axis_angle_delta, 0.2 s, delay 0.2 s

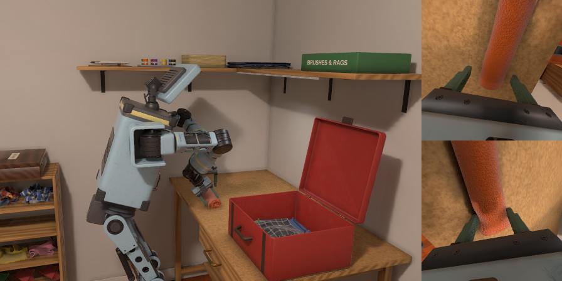R 392 26 37, 56 -1 -83, 83 -1 56, 63. L 418 198 61, 3 -1 -100, -100 1 -3, 87. Base. Camera -142 -1782 767, 27 94 -21, 96 -28 2

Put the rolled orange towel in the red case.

right position: 0.0 0.0 0.0
left position: -1.4 0.1 0.0; rotation: 0.01 -1.00 0.00 11.9; gripper: 9.1
